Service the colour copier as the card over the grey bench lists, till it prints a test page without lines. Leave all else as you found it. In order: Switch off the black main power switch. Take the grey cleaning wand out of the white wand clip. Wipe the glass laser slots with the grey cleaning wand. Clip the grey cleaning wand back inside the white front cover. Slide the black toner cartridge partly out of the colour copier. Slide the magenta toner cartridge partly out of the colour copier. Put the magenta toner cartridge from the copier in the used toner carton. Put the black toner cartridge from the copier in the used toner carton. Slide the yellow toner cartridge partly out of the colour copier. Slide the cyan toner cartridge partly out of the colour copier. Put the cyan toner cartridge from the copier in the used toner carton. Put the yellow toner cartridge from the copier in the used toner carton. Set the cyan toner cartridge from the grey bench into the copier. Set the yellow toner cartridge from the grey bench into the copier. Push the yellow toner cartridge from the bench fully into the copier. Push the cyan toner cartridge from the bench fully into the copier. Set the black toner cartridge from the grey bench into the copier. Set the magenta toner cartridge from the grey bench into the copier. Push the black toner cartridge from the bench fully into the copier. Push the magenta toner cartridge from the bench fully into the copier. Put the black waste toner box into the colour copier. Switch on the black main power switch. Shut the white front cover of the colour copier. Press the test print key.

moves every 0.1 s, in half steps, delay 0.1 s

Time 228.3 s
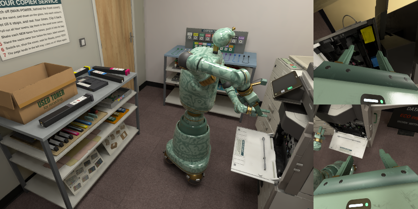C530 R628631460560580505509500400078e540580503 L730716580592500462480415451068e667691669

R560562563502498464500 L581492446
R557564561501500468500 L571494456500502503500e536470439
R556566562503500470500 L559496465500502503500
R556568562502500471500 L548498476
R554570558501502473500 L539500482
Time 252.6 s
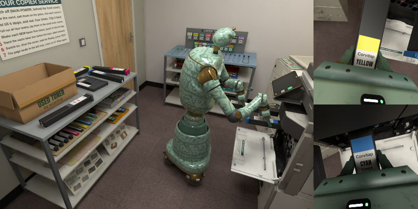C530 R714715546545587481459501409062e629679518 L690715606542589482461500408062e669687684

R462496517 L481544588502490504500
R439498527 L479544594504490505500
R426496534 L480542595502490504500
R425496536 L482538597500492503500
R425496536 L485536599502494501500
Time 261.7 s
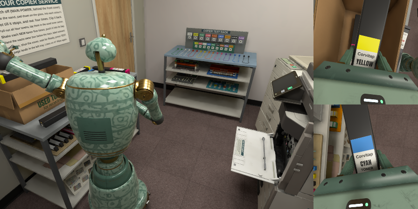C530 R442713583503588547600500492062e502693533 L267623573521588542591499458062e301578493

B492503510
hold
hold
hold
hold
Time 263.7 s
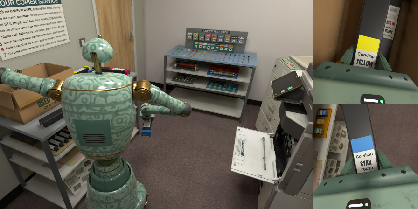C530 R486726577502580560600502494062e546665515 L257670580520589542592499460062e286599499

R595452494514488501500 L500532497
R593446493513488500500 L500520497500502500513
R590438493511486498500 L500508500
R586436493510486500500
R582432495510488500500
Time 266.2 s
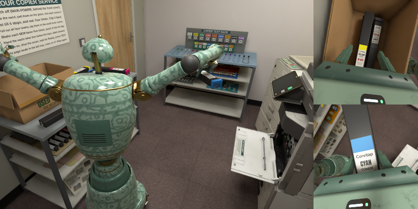C530 R578624562481588543592501539062e542578482 L257624580520589542591499459075e293582502

hold
hold
hold
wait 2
L497500498
hold
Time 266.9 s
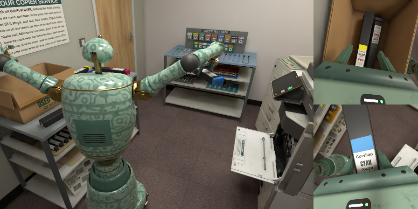C530 R579622562482589543592500539062e542577484 L257624580520589542591499459075e293582502

hold
hold
B500500502
B502498509
B504496520
B505494531
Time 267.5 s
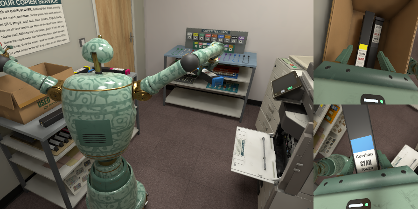C530 R579622564481588543592500540062e542577485 L256624578519589542592499460075e293582501

R499498502 B507492540
R498496499500500500500 B508491548
B510490556
R498496499502500501500 B511488563
B513487570
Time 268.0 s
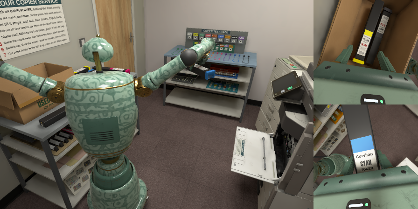C530 R567623593475589538584500554062e543577510 L246624555512589545597499475075e295582485

B513486573
B514485577
B514485578
B514486578
B514486578
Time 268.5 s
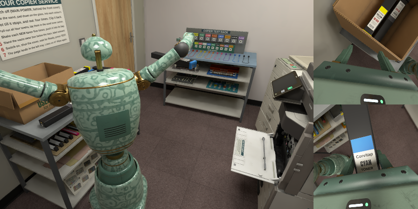C530 R536623637465589530565501576062e537577551 L239624511499589546600499504075e306582457

B514486576
B513487571
B512487566
B511488560
R501494498 B509490552
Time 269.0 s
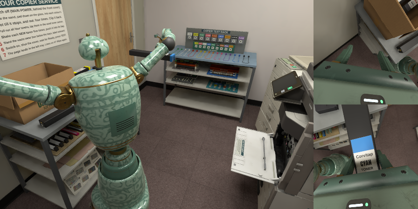C530 R494623671458589519542500591062e519577588 L244624467486589544595499531075e323582434

B507492544
B506494535
B505495525
B503497514
B501499506
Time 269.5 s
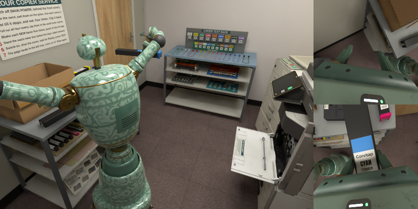C530 R467622684456589512527500596062e505577606 L252624444480589542589499546075e335582423

B499499505
B499498511
B499496519
B499495527
B498494533
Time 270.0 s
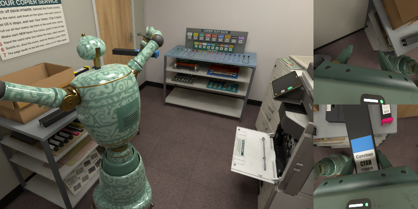C530 R461622686455589510523500597062e501577610 L256624437478589541587499549075e340582420

B498492540
B497491546
B497490552
B497489557
B497488563
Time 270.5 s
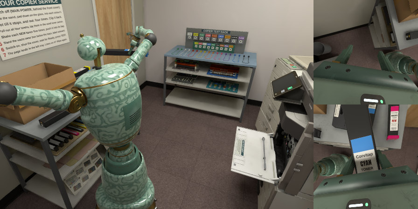C530 R435622691454589503507500600062e488577622 L273624412472589537578499563075e359582409

B497487567
B497486571
B496486575
B496486578
B496485579
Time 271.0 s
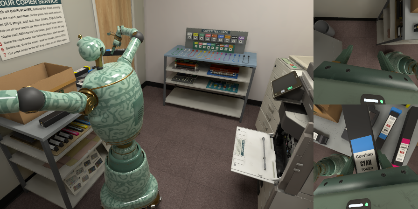C530 R393623690455589491481501598062e462577637 L309624379463589528559499581075e393582398

B496484581
B496484583
B496484583
B496484583
B497484581
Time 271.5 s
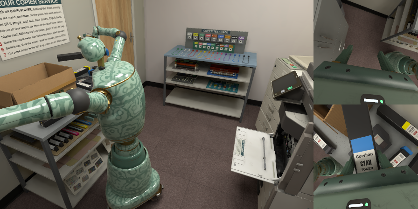C530 R345622675460589477451501587062e427577646 L362624352456589515531499595075e435582397

B497484580
B496485578
B496486574
B497487571
B497487567
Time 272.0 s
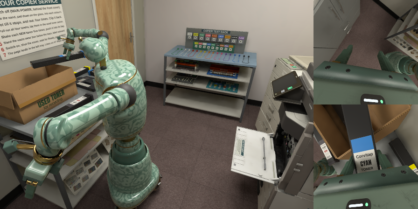C530 R306622647469589466428501569062e392577643 L418624344454589501501499600075e475582408

B497488563
B497489557
B497490552
B497491547
B498493540
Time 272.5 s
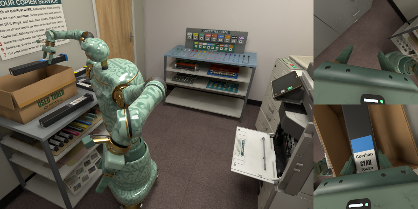C530 R282622617477589460414500550062e367577634 L461624349454589491478499598075e502582425

B498494533
B499495526
B499496519
B499498512
hold
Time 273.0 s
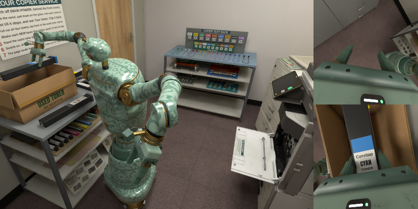C530 R273622601482589458408500540062e356577628 L482624355456589485467499594075e514582435

hold
hold
hold
hold
hold
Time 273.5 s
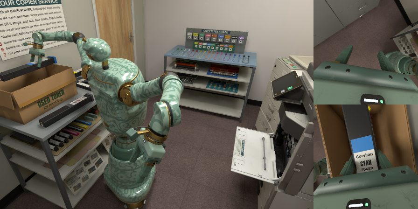C530 R273622600482589457408500539062e355577627 L484624356456589485466499594075e515582436

R522508481 L489524502499508504525
R539524462 L474550501500516510500
R549544452 L469572504499520514500
R548562453 L466586509498522519500
R530582470 L466586522499522522500
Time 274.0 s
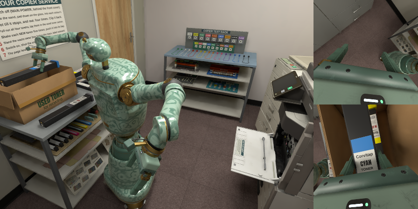C530 R281631592482589458408500540062e361576630 L478636356448585490478497597100e518589434

R514596488 L469586531497520523500
R505602496 L472580544496514522500
R504602501 L478574556498506519500
R503600502 L485562569498500513500
R500596503 L491554578498494509500
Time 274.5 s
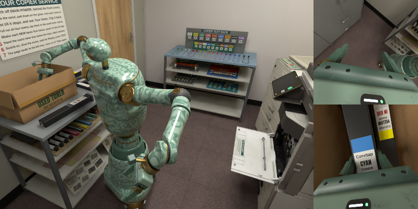C530 R284658589482589457408500539062e359584634 L470658368431572496491497600100e527601437

R500578503 L494542584499486504500
R502556501 L498532589498482499500
R503532502 L501522594499478494500e513444572
R502518501500500500513 L501514591502476491500e502440570
R500514500 L500508573503480492500e496452555
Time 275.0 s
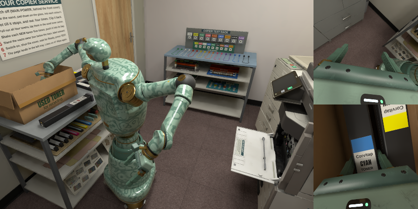C530 R284674589482589458408500539063e353591636 L469668392433572483475499597100e534592455

L498502552502488494500
L501502526501494496500
R503492500
R502470501
R500446500 L500498500
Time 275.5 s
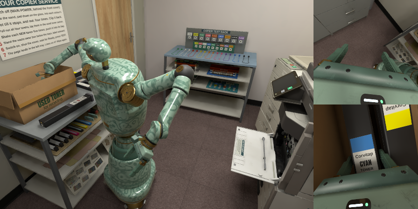C530 R284675589482589457408500539075e353592636 L469668401437575478466499594100e533584464

R500424500
R500410500
R500406500
R500406500
R500404500
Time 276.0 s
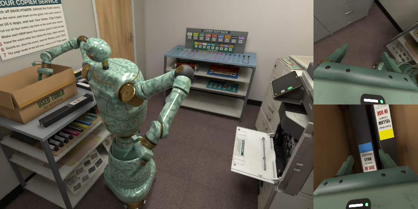C530 R284653589482589458408500539075e359584634 L469668401437575478466499594100e533584464

R500404500
R500408500
R500410500
R500428500e502494497
R500450500e497508508
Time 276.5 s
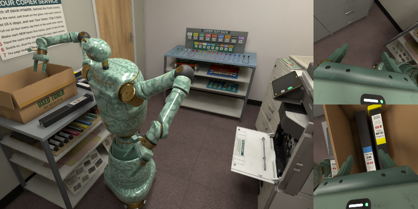C530 R284628589482589458408500539075e364576630 L469668401437575478466499594100e533584464

R498476499e495508506
hold
R500500500
hold
hold
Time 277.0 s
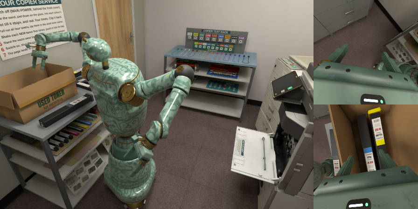C530 R284623589482589458408500539075e363577631 L469668401437575478466499594100e533584463

hold
hold
R500500503
L499500502
hold
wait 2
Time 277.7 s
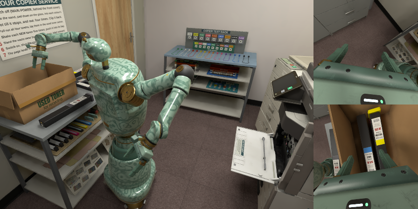C530 R284623589482589458408500539075e363577631 L469668401437575478466499594100e533584463

B499500500
B495498500
B490496500
B485494501
B480493501
B476491501
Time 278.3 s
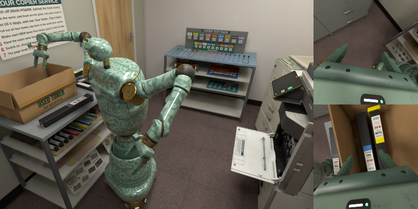C530 R285623593482589458408500539075e365577635 L470668405437575478466499594100e535584467

R502498501 L502498501 B472489501
B467487501
B462485501
B458484501
B455483501
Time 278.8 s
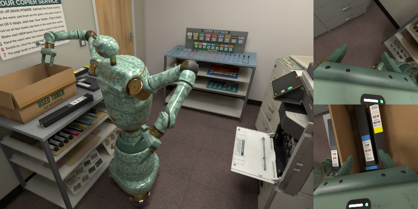C530 R292623608482589458408500539075e372577651 L478668421437575478466499594100e543584484

B452482502
B449480502
B447479502
B444479502
B442478502
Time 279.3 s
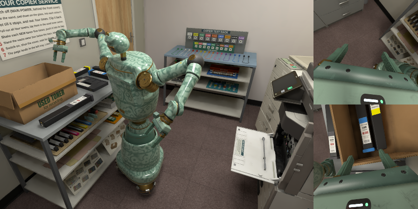C530 R304623633483589457408500538075e384577677 L491668448438575477465499594100e555584511

B441477502
B442477502
B441478502
B441478502
B441477502
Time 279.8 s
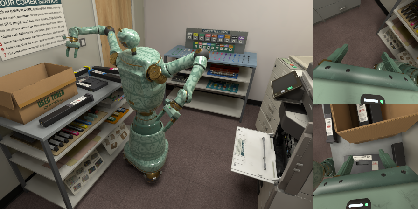C530 R318623664483589457407500538075e397577708 L507668480438575477464499593100e570584543

B442477501
B444478501
B446479502
B447480502
B450481502
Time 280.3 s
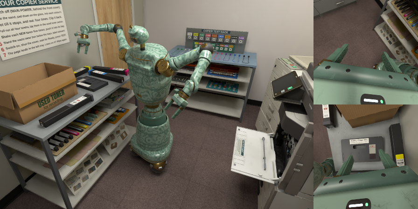C530 R332623694483589457407500537075e410577738 L521668511438575476464499593100e584584574

B453482501
B457484501
B460485501
B465486502
B469488501
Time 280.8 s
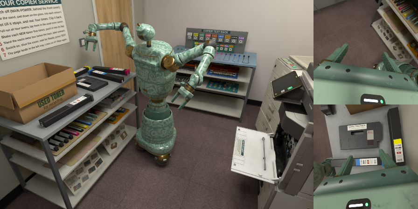C530 R342623718483589457407500536075e421577762 L533668535438575476463499593100e596584599

B473490501
B478492501
B483494501
B488495500
B493497500
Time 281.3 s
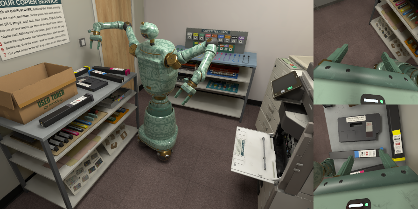C530 R348623731484589457407500536075e426577775 L540668549438575476463499593100e602584613

hold
hold
R502510494499490502525
R504522491497478500500
R506532489494470501500
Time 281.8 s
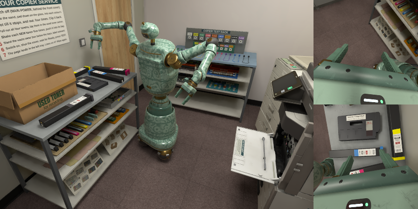C530 R349624731484589456406500533093e427578778 L540668551438575476463499593100e603584615

R507536488494466501500
R509538484494464501500
R511538486493464500500
R510538487494464498500
R510538487496464499500
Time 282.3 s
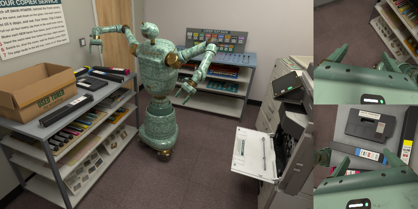C530 R351634728500586449400501502100e420586780 L540668551438575476463499593100e603584615

R510538487494462501500
R510536487494464498500
R508538489495464496500
R508538489494464498500
R510538487494464498500
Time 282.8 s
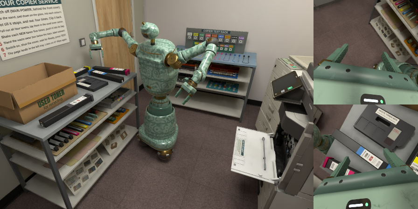C530 R353644725520583447406501467100e411593779 L540668551438575476463499593100e603584615

R510536490495464496500
R510538490495462496500
R510538490495462496500
R509538492495464496500
R509538492495464496500
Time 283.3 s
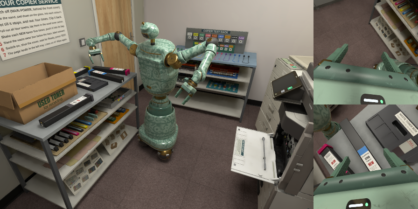C530 R356655722540579453423501436100e401602774 L540668551438575476463499593100e603584615

R509538492496464495500
R509536492498466496500
R508528493498472496500
R505518496498480499500
R501510498498490499500
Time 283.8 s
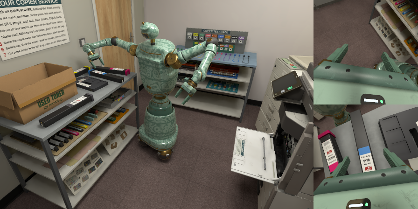C530 R358664719556575466447502415100e392614769 L540668551438575476463499593100e603584615

hold
hold
hold
hold
hold
R518522496
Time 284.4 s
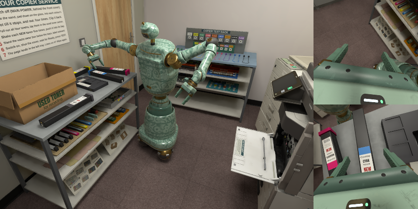C530 R358666719558575468451501413100e391617768 L540668551438575476463499593100e603584615

R536546492
R542560491
R540570490
R529568492
R516558495
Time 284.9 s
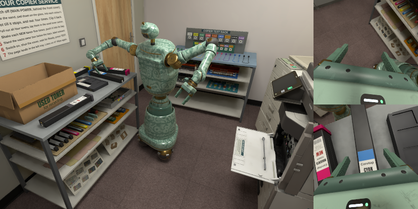C530 R368680717559575468451501413100e393613770 L540668551438575476463499593100e603584615

R511542496
R507528498
R503514500
hold
hold
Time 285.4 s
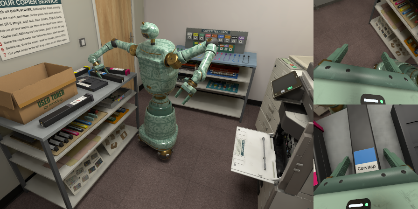C530 R369689716558575468451501413100e392617770 L540668551438575476463499593100e603584615

R500498500500500500460
R500498500500500500460
R500498500500500500460
R500498500499500502460
R500498500500500500490
R500500500500500500490
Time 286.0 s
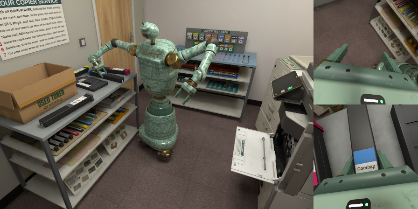C530 R369689716558575468451501413062e392617770 L540668551438575476463499593100e603584615

R500500500500500500490
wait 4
R500484500
R500464500
R500432500
R502408501500502500500
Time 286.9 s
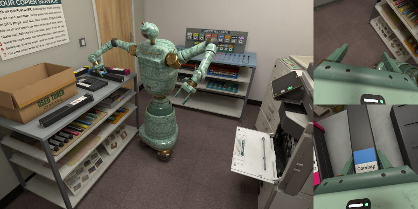C530 R369686716558575468451501413062e393615770 L540668551438575476463499593100e603584615

R502418501500514500500
R500446500498526499500
R500474500498532499500
R500488500498532499500
R502492501498532499500
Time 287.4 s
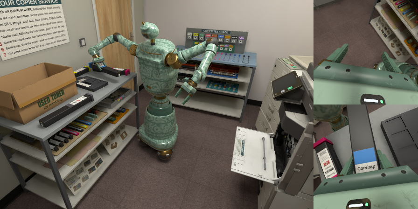C530 R369670716551575459436501423062e399602773 L540668551438575476463499593100e603584615

R502492501500532500500
R502494501500534500500
R500494503498534499500
R500494503498532499500
R500492503500532500500
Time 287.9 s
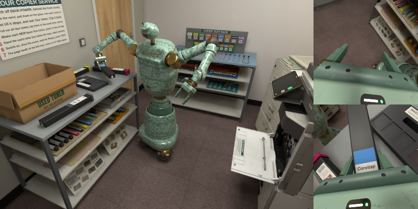C530 R369670716534575444414501449062e407595777 L540668551438575476463499593100e603584615

R500492503500532500500
R499492504498532499500
R499494504498532499500
R499494504500534500500
R499492504500532500500
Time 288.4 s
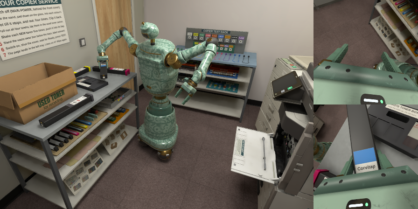C530 R368669716514575436402501480062e416590780 L540668551438575476463499593100e603584615

R501492506498532499500
R501492506497532500500
R499492504499532502500
R501494506500532500500
R501494506500532500500
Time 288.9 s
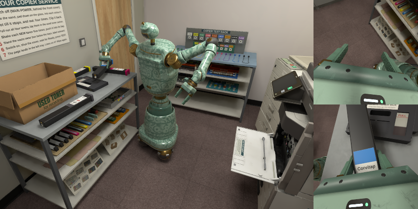C530 R368668717491575435401500514062e424585781 L540668551438575476463499593100e603584615

R501494506499524502500
R501494506497516500500
hold
hold
hold
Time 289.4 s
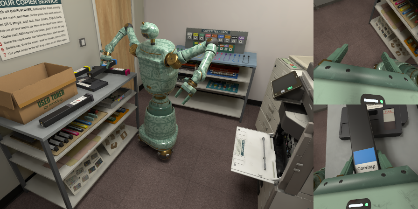C530 R367668718478575438406501534062e429582781 L540668551438575476463499593100e603584615

hold
hold
R503494500
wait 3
B500500498
B500500492
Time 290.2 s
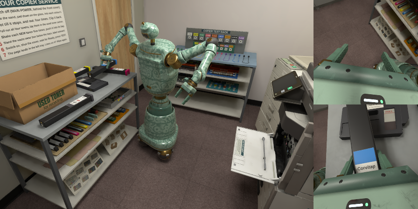C530 R368668718478575438406501534062e429582781 L540668551438575476463499593100e603584615

B500500484
B500500476
B500500468
B501501460
B501501452
